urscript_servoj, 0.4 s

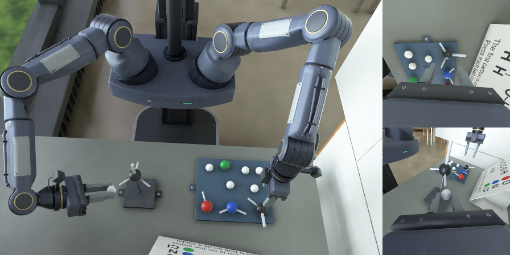R joints 34 72 43 55 0 90 50, 545 -154 126, -32 87 -38, 85 44 28, 24. L joints 32 38 27 90 -38 52 -85, 526 312 120, 11 -9 -99, 99 -9 12, 54. Torso joints 494. Base. Camera 887 68 1043, -53 1 -85, -4 100 3
servoj([0.5917, 1.2626, 0.7549, 0.9513, -0.0050, 1.5748, 0.8756]) # right
rq_move(199) # right
servoj([0.5555, 0.6567, 0.4732, 1.5681, -0.6629, 0.9086, -1.4827]) # left
rq_move(131) # left
set_torso([0.494])
set_base([0.000, 0.000, 0.0000])

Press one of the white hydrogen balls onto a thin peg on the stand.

servoj([0.6027, 1.2800, 0.7550, 0.9586, 0.0232, 1.5786, 0.9081]) # right
rq_move(255) # right
servoj([0.5056, 0.7771, 0.4637, 1.4786, -0.7670, 0.9959, -1.6863]) # left
set_base([0.000, 0.000, 0.0002])
